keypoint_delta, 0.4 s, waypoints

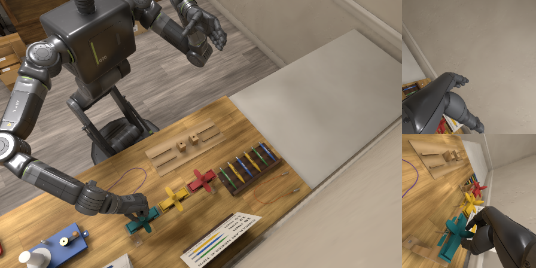R -112 972 214, 28 88 -39, 81 0 59, 12, tips 16 26 124, 16 61 126, 7 45 63, -11 43 56, -22 42 51. L 66 552 664, -13 -1 -99, -99 -4 13, 96, tips 15 12 123, 21 -106 124, 4 -106 125, -13 -107 122, -28 -104 102. Base. Camera 1142, 9 86 50, 99 -10 0

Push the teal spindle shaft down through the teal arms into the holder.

R492476509487500491514500510t499487500i499516499m500498510r500498508l501498506 L500500500500500500500500500 B500500500
